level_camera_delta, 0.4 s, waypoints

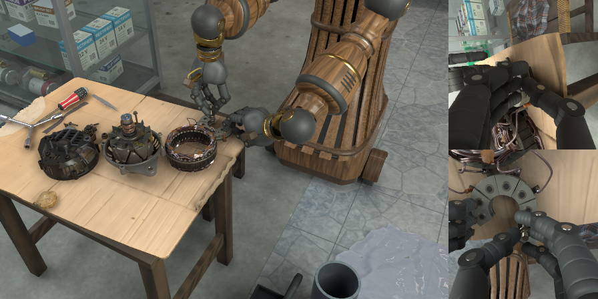R -47 688 914, 0 100 0, -86 0 51, 8, tips 0 -11 145, 23 0 145, 0 15 147, -23 4 145. L 14 716 856, -55 54 64, 34 84 -42, 0, tips 0 7 144, 23 -3 145, 0 -7 147, -23 -7 147. Camera 1242, -1 68 74, 100 2 0

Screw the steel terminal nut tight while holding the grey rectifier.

R498500499500592500492t500507497i500500500m500492497r500500500 L500501500500500500500t500498498i500500499m500503499r500505498
